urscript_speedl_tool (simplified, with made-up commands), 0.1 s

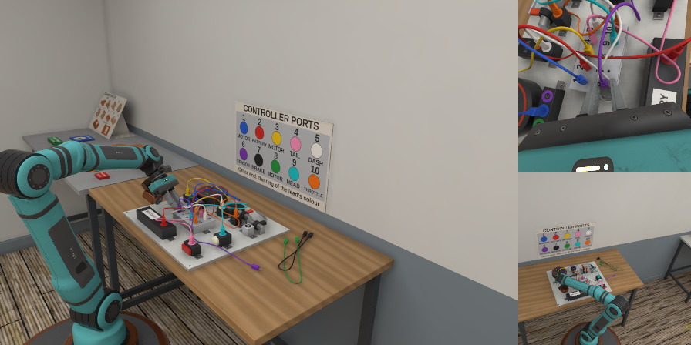R -304 654 1433, 57 76 -30, -47 0 -88, 20. Base. Camera 725, 1 33 94, 100 -3 0

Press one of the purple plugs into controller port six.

speedl(in_tool([-0.002, -0.001, 0.004, 0.00, 0.00, 0.00]), a=5)
rq_move(193)
set_base([0.000, 0.000, 0.00])
